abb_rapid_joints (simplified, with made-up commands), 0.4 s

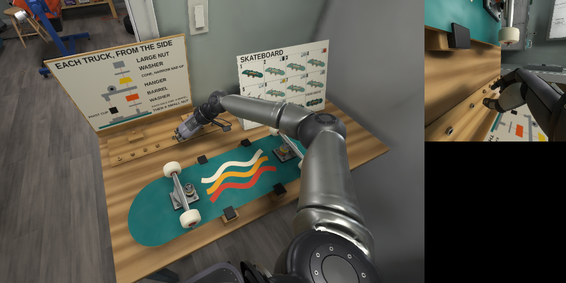R joints 84 52 82 81 -48 -48 -114, 572 -127 93, 52 18 -84, -35 94 -1, 13, tips 12 21 104, 13 57 105, 5 37 62, -8 34 55. Torso joints 791. Base. Head -25 52. Camera 119 -34 637, 56 -26 -79, -42 -91 0
MoveAbsJ [84.0,51.8,81.6,81.0,-47.7,-48.0,-114.5], v10, fine, tool0;
g_MoveTo 13.1;
Set_thumb [12.4,21.1,104.2];
Set_index [12.8,57.2,105.4];
Set_middle [5.1,36.5,62.5];
Set_ring [-8.4,33.8,55.4];
Set_torso [790.6];
Set_base [0.0,0.0,0.0];
Set_head [-24.9,51.9];

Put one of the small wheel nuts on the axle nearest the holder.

MoveAbsJ [68.7,32.3,98.3,43.2,-35.4,-59.2,-155.8], v400, fine, tool0;
Set_thumb [12.2,21.3,104.7];
Set_index [12.7,57.5,105.4];
Set_ring [-8.3,33.8,55.5];
Set_base [0.0,0.2,0.0];
